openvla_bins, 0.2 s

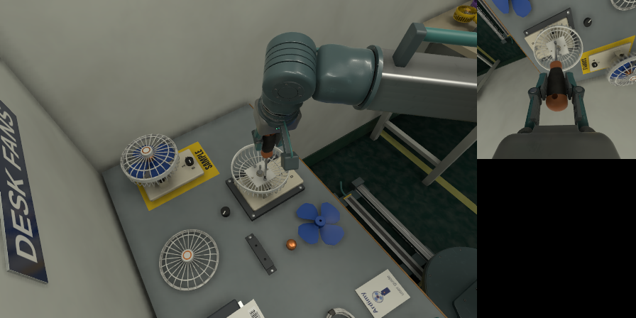R 63 -38 586, -2 36 93, -98 19 -10, 32. Base. Camera 1518, -4 -57 -82

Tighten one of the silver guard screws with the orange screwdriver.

130 127 129 125 80 59 0 128 128 128
